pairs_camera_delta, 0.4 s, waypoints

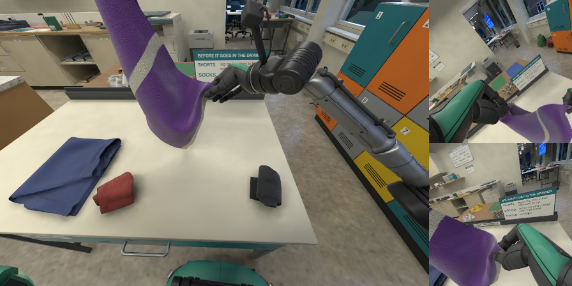R -14 -142 396, -78 33 54, 14 -74 65, 0, tips 16 37 125, 21 50 126, 5 46 125, -13 46 122, -28 49 110. L -188 -332 186, 8 54 84, -17 83 -52, 0, tips 20 -42 124, 23 -56 127, 3 -47 124, -12 -47 122, -28 -49 109. Base. Head 6 36. Camera 1231, -2 -68 -73

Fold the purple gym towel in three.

R: position x=+39 y=-24 z=-6 rotation rx=+1.1 ry=+1.7 rz=-5.5 thumb thumb_x=+4 thumb_y=+39 thumb_z=-21 index index_x=-2 index_y=-23 index_z=-11 middle middle_x=+0 middle_y=-11 middle_z=-6 ring ring_x=+0 ring_y=+0 ring_z=+0 little little_x=+0 little_y=+0 little_z=+0 | L: position x=-9 y=+6 z=+19 rotation rx=-2.3 ry=-5.1 rz=-8.2 thumb thumb_x=+2 thumb_y=-37 thumb_z=-21 index index_x=-5 index_y=+29 index_z=-13 middle middle_x=+2 middle_y=+6 middle_z=-5 little little_x=+0 little_y=+0 little_z=+0 | base forward=+0 left=+0 turn_left=+0.0 | head pan=-0.1 tilt=+0.0
